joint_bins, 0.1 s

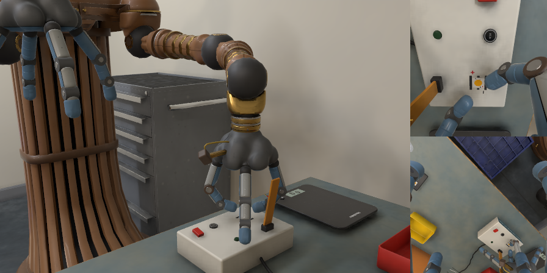R joints 48 107 -84 81 105 -98 -55, 763 -330 335, 0 0 -100, 0 100 0, 195, tips 0 -110 179, 109 0 179, 0 109 179, -109 0 179. L joints 6 87 -94 45 90 -85 85, 879 15 68, 0 0 -100, -70 -72 0, 31, tips 0 25 163, 146 0 157, 0 -25 163, -144 0 159. Torso joints 192. Camera 1418 -524 428, -76 61 -25, 63 78 -1

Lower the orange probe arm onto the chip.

128 128 128 128 128 128 128 255 128 128 128 128 128 128 128 128 128 128 128 128 131 130 126 134 129 132 142 44 128 128 128 128 128 128 128 128 128 128 128 128 129
